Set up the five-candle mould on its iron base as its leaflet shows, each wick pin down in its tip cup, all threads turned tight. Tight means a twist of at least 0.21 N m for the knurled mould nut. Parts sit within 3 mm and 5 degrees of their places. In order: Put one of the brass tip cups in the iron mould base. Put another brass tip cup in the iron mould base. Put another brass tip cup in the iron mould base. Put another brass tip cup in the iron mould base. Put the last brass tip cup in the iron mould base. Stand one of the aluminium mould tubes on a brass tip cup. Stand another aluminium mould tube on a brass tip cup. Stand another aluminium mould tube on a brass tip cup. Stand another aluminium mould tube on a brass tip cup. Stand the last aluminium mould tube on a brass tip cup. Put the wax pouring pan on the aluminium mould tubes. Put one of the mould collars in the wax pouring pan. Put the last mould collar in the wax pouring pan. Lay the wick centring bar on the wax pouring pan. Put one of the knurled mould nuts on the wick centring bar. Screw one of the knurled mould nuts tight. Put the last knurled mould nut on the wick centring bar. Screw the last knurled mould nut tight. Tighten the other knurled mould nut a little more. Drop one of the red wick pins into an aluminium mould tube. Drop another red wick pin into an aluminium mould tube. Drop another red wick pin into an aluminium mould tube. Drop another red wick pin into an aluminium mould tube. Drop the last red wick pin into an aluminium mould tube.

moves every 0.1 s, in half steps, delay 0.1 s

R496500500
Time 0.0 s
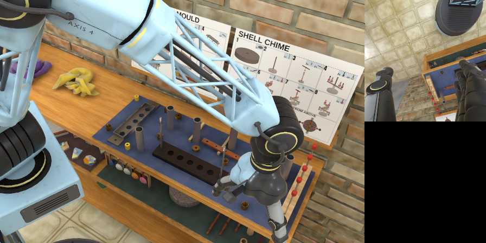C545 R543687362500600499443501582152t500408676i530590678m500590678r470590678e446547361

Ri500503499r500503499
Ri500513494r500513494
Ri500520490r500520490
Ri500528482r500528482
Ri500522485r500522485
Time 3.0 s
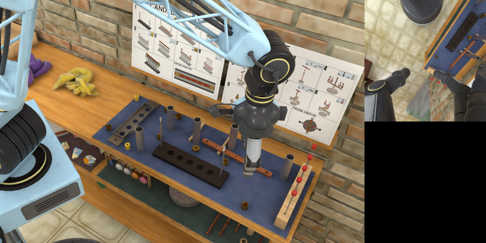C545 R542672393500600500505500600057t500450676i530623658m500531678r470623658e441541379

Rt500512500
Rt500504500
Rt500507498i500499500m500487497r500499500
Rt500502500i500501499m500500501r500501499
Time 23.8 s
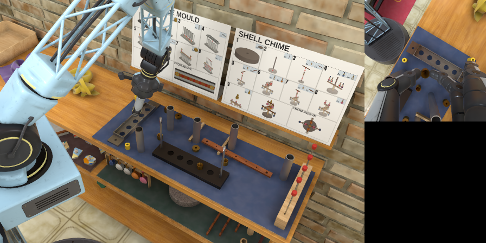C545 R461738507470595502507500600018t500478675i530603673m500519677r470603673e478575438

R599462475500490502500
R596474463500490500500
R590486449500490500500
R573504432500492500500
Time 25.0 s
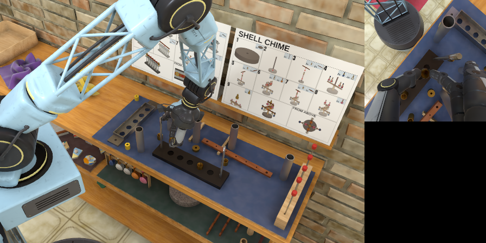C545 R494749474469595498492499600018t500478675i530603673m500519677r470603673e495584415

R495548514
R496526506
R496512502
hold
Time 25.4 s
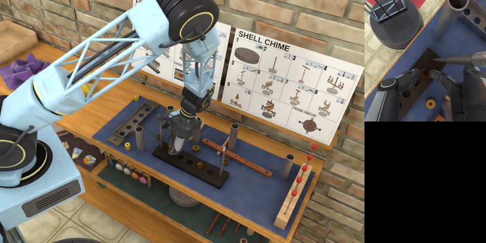C545 R493760477469595498492500600018t500478675i530603673m500519677r470603673e499592421

hold
hold
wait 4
R498502498
R498504498
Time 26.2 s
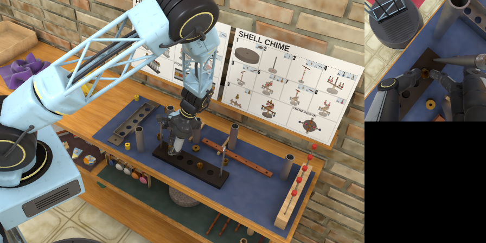C545 R493761477469595498492499600018t500478675i530603673m500519677r470603673e499592422

R498506498
R498508498
R498508498
R498508500
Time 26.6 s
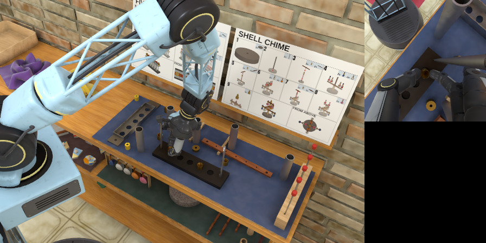C545 R493762476469595498492499600018t500478675i530603673m500519677r470603673e499593422

hold
R498504500
R498504498
R498504496
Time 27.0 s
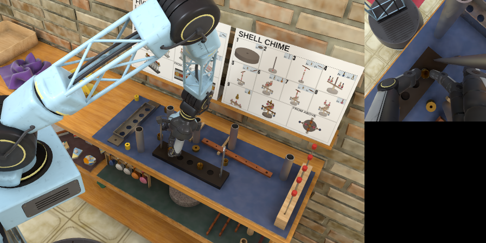C545 R493763476469595498492499600018t500478675i530603673m500519677r470603673e500593422

R496502498
R496502500
R496502502
R500502504
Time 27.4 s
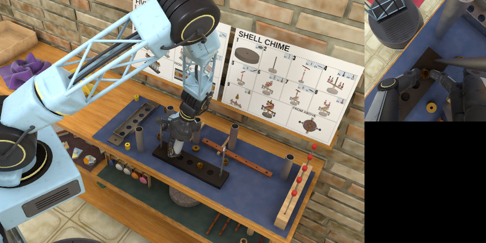C545 R493763476469595498492499600018t500478675i530603673m500519677r470603673e500594423

R500500502
R500500498
R500500496
R498502496e514520495
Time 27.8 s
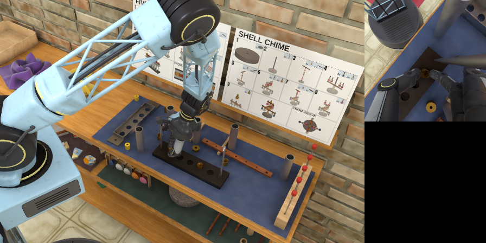C545 R493763476469595498492499600018t500478675i530603673m500519677r470603673e500594423

R496502498e512520497
R496502500
R496500502
R498500502
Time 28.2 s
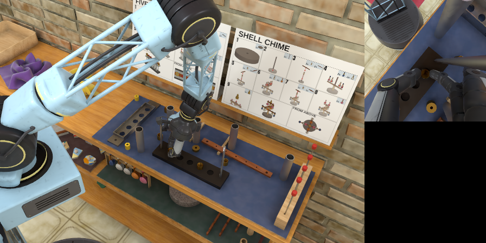C545 R493763476469595498492499600018t500478675i530603673m500519677r470603673e500594422

hold
R502502498
R500502498
hold
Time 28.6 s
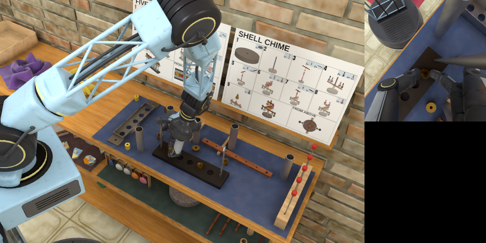C545 R493764477469595498492499600018t500478675i530603673m500520677r470603673e500594422

R496500498
hold
hold
hold
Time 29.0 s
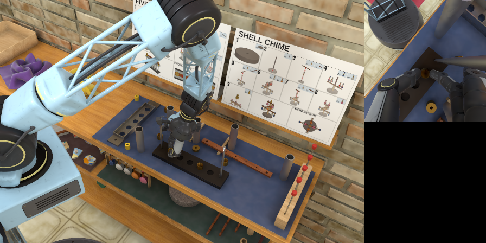C545 R493763476469595498492499600018t500478675i530603673m500519677r470603673e500594422

R498502500t500506498i500503498m500490497r500503498
Rt500499500i500501500m500499500r500501500
Rm500501500
R498498498t500499500
R498492498
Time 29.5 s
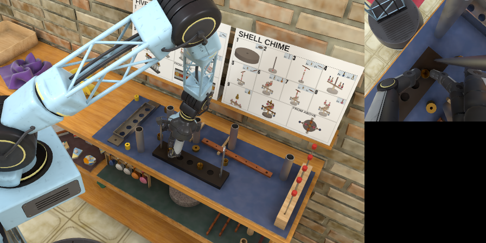C545 R493764476469595498492499600020t500477675i530603674m500521678r470603674e500595422

R500484498t500499500m500501500
R504468494500496500500t500495500i500503498m500505500r500503498
R509452488502492498500t500494500i500512492m500506500r500512492
R517436481502486496500i500513491r500513491
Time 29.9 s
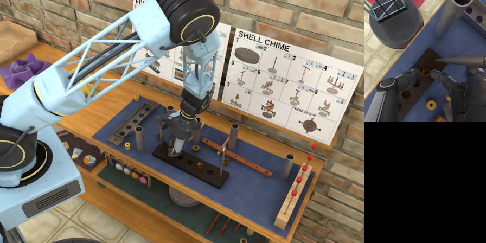C545 R493761476469595498492499600022t500476675i530603673m500522678r470603673e499592420

R521430477502480494500i500511492m500503500r500511492
R521430485504472494500t500498500i500507494r500507495
R514434495504468494500i500505496r500505496
R503446510504466492500i500505496r500505496
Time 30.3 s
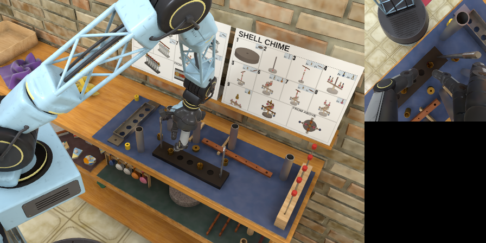C545 R498746472473596496477498597033t500471675i530615665m500527678r470615665e493581413

R491458522504466492500i500505496r500507494
R480472533502466492500i500505496
R476484539502466492500i500505496
R470496546504466492500i500505495r500502498
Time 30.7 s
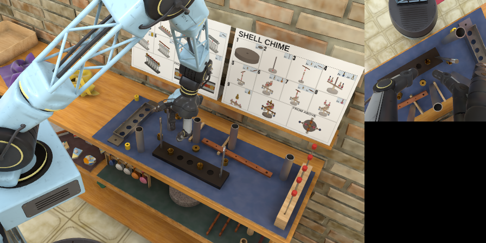C545 R497737476480598493454497589034t500470676i530619662m500528678r470623659e487574414

R469506552504466494500
R467516558504466492500i500504496
R469526564506464492500i500503497r500502498
R467538566505466490500i500503497r500503497
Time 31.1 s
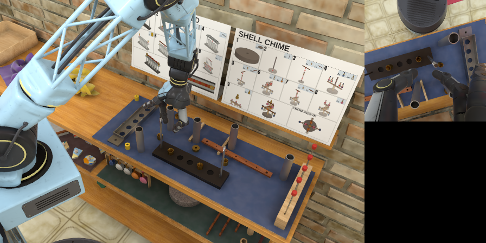C545 R492737486487599491434498575034t500470676i530620661m500528678r470622659e484574423

R469548558507468490500i500503497
R468558544509468490500i500503497
R465564528512468491500i500503497
R469564512512474491500i500503497e507540554
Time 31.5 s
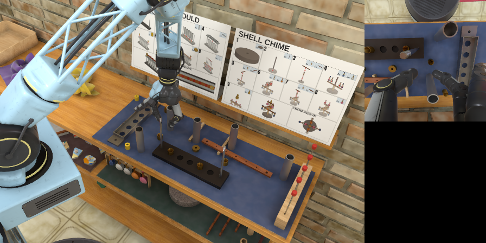C545 R485747498495600494418499557034t500470676i530619662m500528678r470622659e483579437

R474558501510480493500i500503497
R482542495506488496500i500504497
R490524495504494498500
R496510496
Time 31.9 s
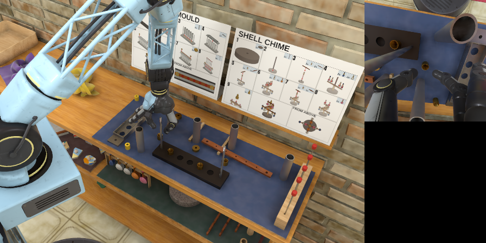C545 R481758500499600499410500543034t500470676i530616664m500528678r470622659e481584447

Ri500505496
Ri500505496
Ri500504496
hold
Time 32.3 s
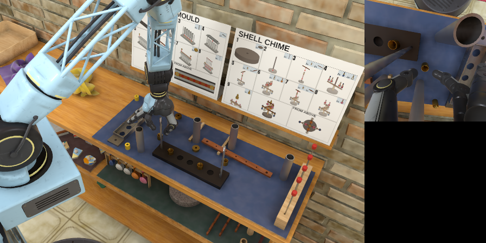C545 R480759500499600500409499542034t500470676i530622659m500528678r470622659e481584448

Ri500503497
Ri500503497
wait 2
R498508498500500498500
R496518498i500503497
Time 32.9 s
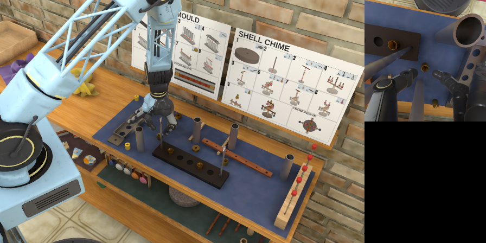C545 R480759500499600500410499543034t500470676i530621661m500528678r470622659e481584448

R496528498
R498536498
R498532498i500503497
R496522500500502498500
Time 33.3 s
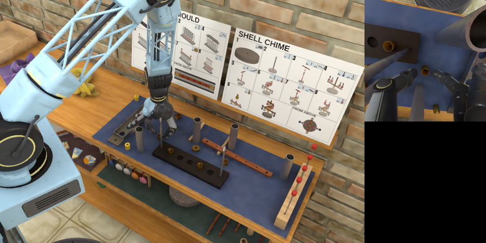C545 R480765500500600500410500543034t500470676i530619662m500528678r470622659e481587452

R498510500i500503497
R498504500i500503497
Ri500503497
Ri500503497
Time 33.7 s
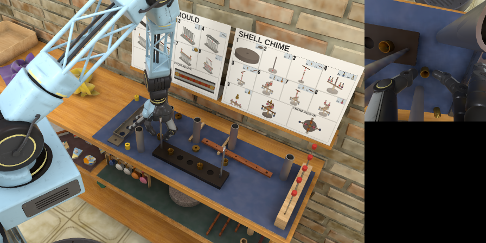C545 R480767500500600500410501543034t500470676i530617663m500528678r470622659e480589455

Rt500501500i500508493m500498500r500503497
Rt500504500m500495500
Rt500508500m500491500
Rt500511500m500489500r500503497
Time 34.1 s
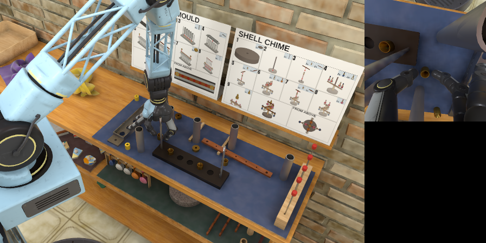C545 R480767500500600500410501543030t500472675i530620661m500525678r470622660e480589455

Rt500502500m500499499
Rt500503499i500502498m500494498r500502498
Rt500507497i500498502m500486494r500499501
Rt500512495i500494505m500479492r500495504
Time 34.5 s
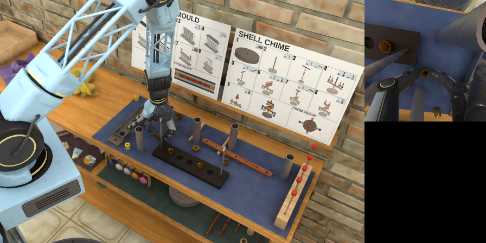C545 R480767500500600500410501543021t500476676i530621660m500520678r470621661e480589455

R498500498i500492506m500481493r500492506
R498494498t500513496i500491507r500492506
R498482500i500493505m500482493r500492506
R504462506500504500500i500493505r500492505
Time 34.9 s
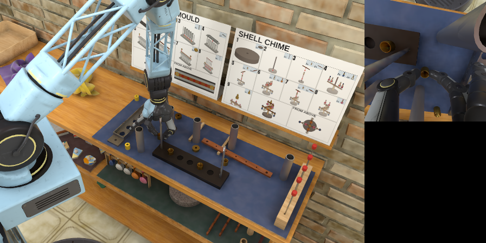C545 R480766500500600500410501543018t500477675i530614666m500518677r470614666e480588455

R513444511500508502500i500496503
R527426513498516502500i500496502r500497502
R534414508498526504500t500512495i500499501r500495503
R538410494500532504500
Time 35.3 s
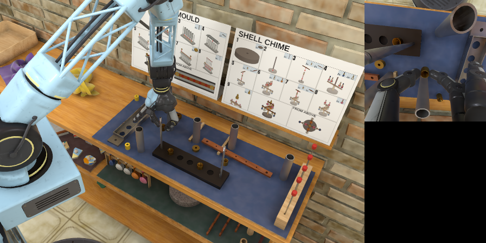C545 R484753502500600499414500551018t500477676i530606671m500519677r470607671e481582446

R539416474502534504500i500503498r500497501
R542428456502538504500r500499501
R543444444502538504500r500498501
R545468438502538502500
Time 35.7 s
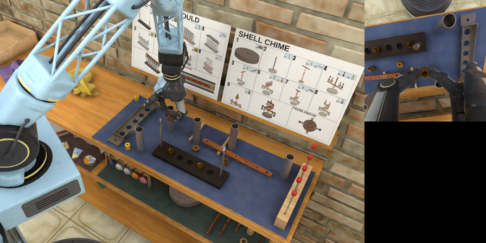C545 R493736496497600501430497571018t500477675i530605672m500519677r470603673e480572430

R543488436502538500500r500501499
R539514436500538500500r500500499e525516473
R533536436498538500500r500499500
R521562439498536498500
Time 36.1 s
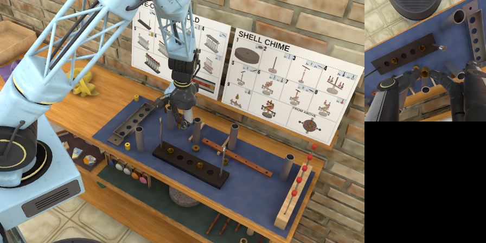C545 R502735483497600503451496587018t500477675i530605672m500519677r470601674e479568420

R505578446498534496500r500495502
R488588457496530496500
R480586465496524496500
R479570477496514498500r500497501
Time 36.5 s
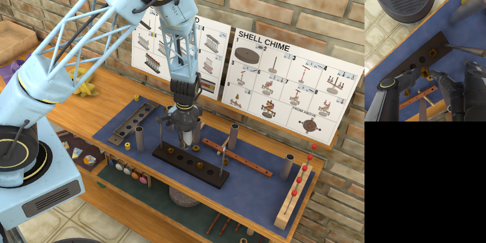C545 R503751473499600501473498596018t500477675i530605672m500519677r470596675e483573426

R483548489498508498500
R492526494
R494514496
hold
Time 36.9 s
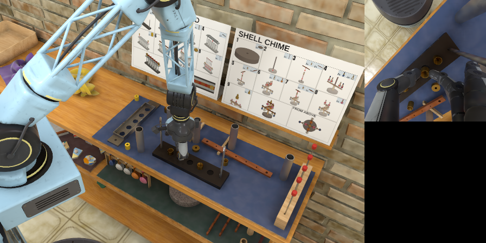C545 R501760470500600500479499598018t500477675i530605672m500519677r470594676e484579436

hold
R498500500
hold
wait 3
R498502500498500498500
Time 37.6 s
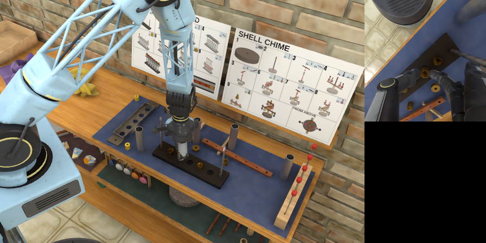C545 R501760471500600500479500598018t500477675i530605672m500519677r470594676e483580437

R498504502496500496500
R498508504496500496500
R498510502496500498500
R498508500
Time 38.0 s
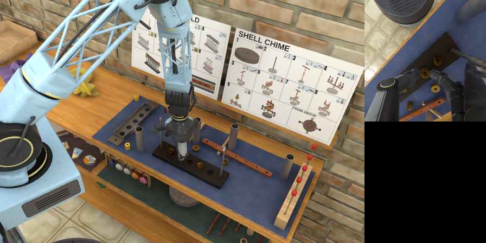C545 R501761471501600498479502598018t500477675i530605672m500519677r470594676e482580441

R498504500
R498504498500500498500
hold
R498504498
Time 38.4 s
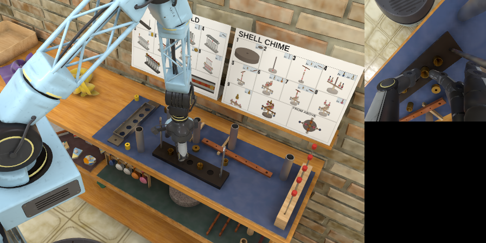C545 R501762471502600497479503598018t500477675i530605672m500519677r470594676e481581443

R496502500
R496502502
hold
R500502500
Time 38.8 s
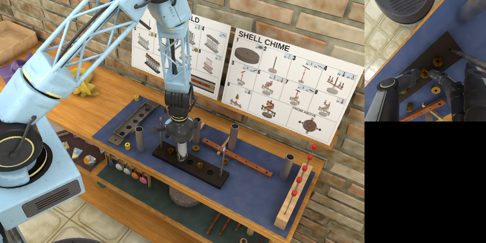C545 R501762471502600497479503598018t500477675i530605672m500519677r470594676e481581444

R500502498
R500502496
R498502494
R496502496
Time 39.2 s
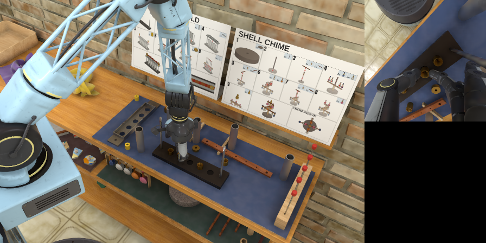C545 R501763471502600497479503598018t500478675i530605672m500519677r470594676e481581444

R496502500
R496502502
R498502502
hold
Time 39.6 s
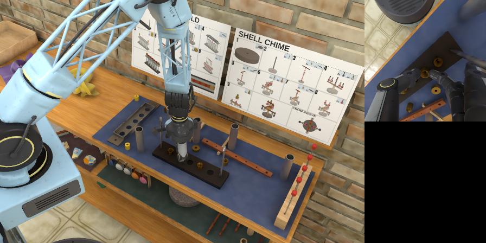C545 R501763471502600497479503598018t500477675i530605672m500519677r470594676e481581444

R500502498
hold
R498504498
hold
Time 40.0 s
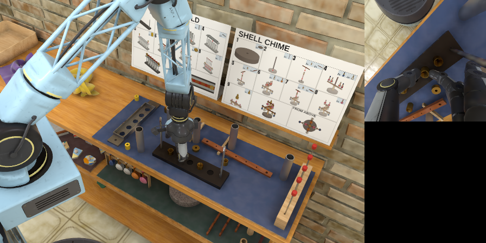C545 R501763471502600497479503598018t500477675i530605672m500519677r470594676e481581444

hold
hold
Rt500507498i500502499m500491497
R498504500t500499500i500501500m500499500
R498502500m500501500
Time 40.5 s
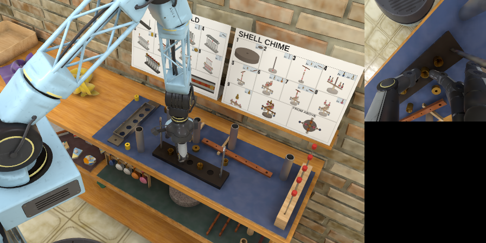C545 R501763471502600497479503598019t500477675i530605672m500519678r470594676e481582444

R496500500t500499500
R496492498t500499500m500501500
R498482498i500501499m500501500r500502499
R508464494500496500500t500495500i500503498m500505500r500504498
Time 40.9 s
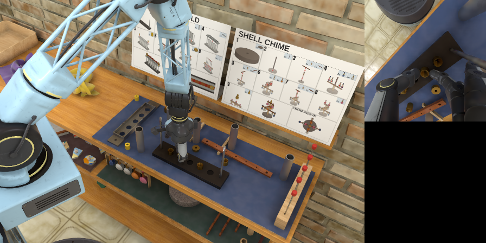C545 R501762471502600497479503598022t500476675i530604673m500521678r470594676e481581444

R515446487500492502500t500495500i500512492m500507500r500517491
R527428477500484502500i500511492r500520489e514468415
R537418470500478504500t500497500i500516488r500517490e511466403
R545412472502472504500r500514490
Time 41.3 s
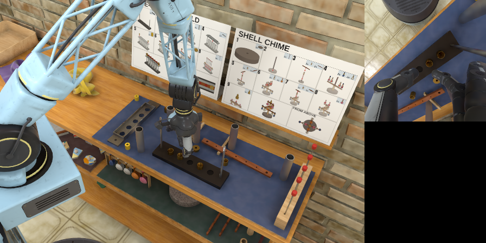C545 R505750468502600497471503596032t500471676i530610669m500527678r470611667e480574433

R551416477502468504500r500510492
R566430489500468502500i500505496r500508493
R580450504500472502500i500505496r500505496
R593480513500478502500i500505496
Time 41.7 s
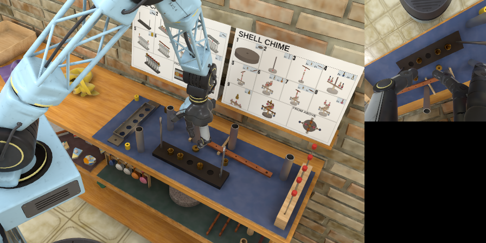C545 R517734465501600498450502587034t500470676i530618663m500528678r470623658e480566413

R599506515502482502500i500505496
R597534511502484500500i500504496
R586554506502484500500
R564574501502480498500
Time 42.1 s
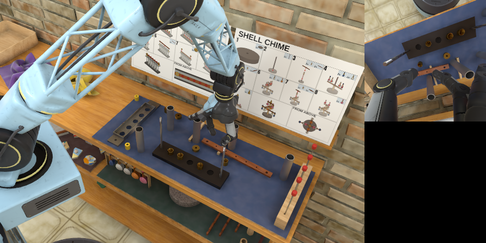C545 R537736468499600498439501579034t500470676i530622659m500528678r470625657e490575406

R540588498502476498500i500504496
R514590497502476498500i500503497
R498580498502480498500
R492556498502486496500
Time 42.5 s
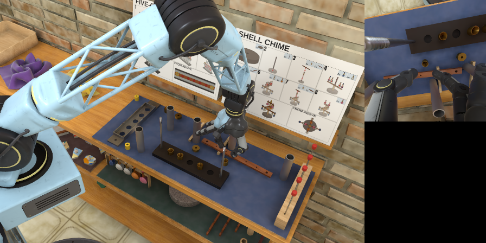C545 R545753468498600499427500569034t500470676i530621660m500528678r470625657e501590407

R492532498502492496500i500503497
R494514500
hold
R498502498500500500500i500503497
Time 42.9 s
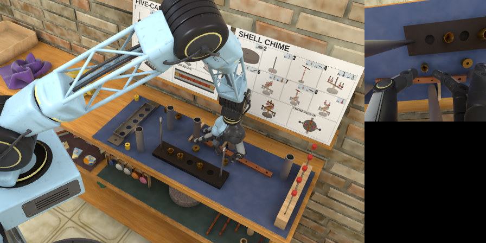C545 R544759468500600500424500565034t500470676i530620662m500528678r470625657e504595409

hold
Ri500503497
Ri500503497
R498500500i500503497
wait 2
R498506500
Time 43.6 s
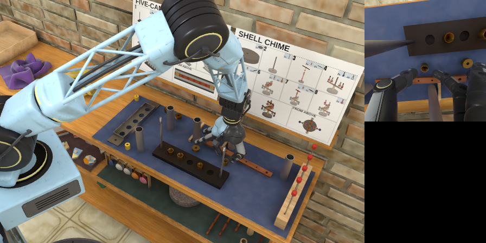C545 R544760468500600500424500565034t500470676i530616664m500528678r470625657e504595409

R500514500i500506495
R500526498
R500534498
R498530500i500505496
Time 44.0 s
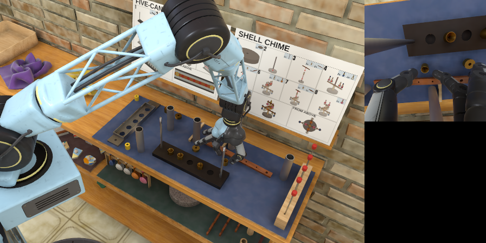C545 R544762468500600500424500565034t500470676i530617664m500528678r470625657e505597410

R496522502i500505496
Ri500505496
Ri500504496
Ri500503497
